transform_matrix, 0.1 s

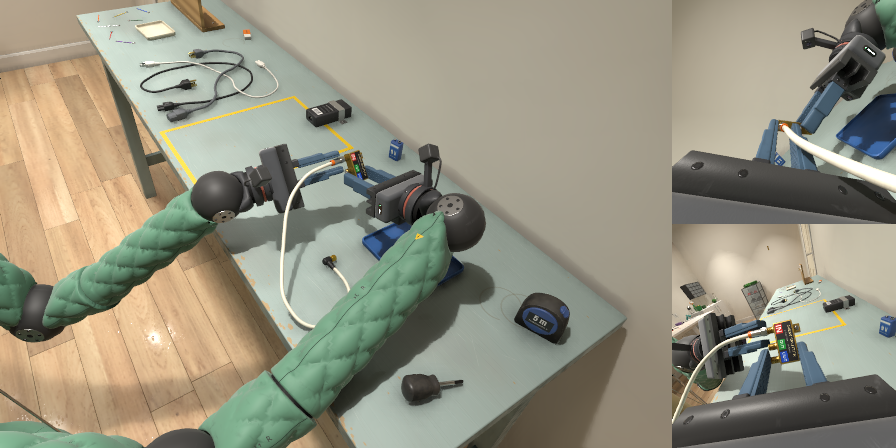R 918 33 123, -30 93 -19, 95 29 -10, 37. L 878 59 145, 98 -8 15, 8 -57 -82, 17. Camera 602 -549 631, 31 66 -69, 92 -39 4
right matrix: 0.042 0.952 -0.302 0.918 0.208 0.287 0.935 0.033 0.977 -0.102 -0.186 0.123; gripper: 0.037
left matrix: -0.152 0.083 0.985 0.878 -0.819 -0.569 -0.078 0.059 0.554 -0.818 0.154 0.145; gripper: 0.017

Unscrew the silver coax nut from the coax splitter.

right matrix: 0.042 0.952 -0.302 0.918 0.207 0.288 0.935 0.033 0.977 -0.102 -0.185 0.123; gripper: 0.000
left matrix: -0.143 -0.034 0.989 0.879 -0.959 -0.243 -0.147 0.061 0.245 -0.970 0.003 0.146
